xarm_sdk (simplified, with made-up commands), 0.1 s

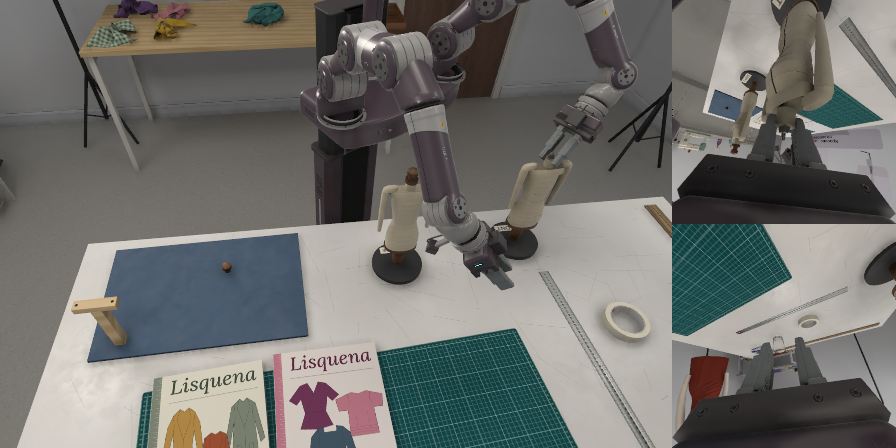R 624 -195 257, 49 46 -74, -69 73 0, 32. L 482 131 317, 0 -67 -74, 100 1 0, 24. Base. Camera 840 -789 975, -54 41 -73, 59 80 1
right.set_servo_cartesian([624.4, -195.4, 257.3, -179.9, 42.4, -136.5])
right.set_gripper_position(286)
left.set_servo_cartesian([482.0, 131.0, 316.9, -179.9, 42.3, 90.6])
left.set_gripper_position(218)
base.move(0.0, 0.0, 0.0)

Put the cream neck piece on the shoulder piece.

right.set_servo_cartesian([624.2, -195.6, 257.3, -179.9, 42.4, -136.5])
left.set_servo_cartesian([481.3, 131.1, 313.3, -180.0, 42.2, 90.6])
left.set_gripper_position(7)
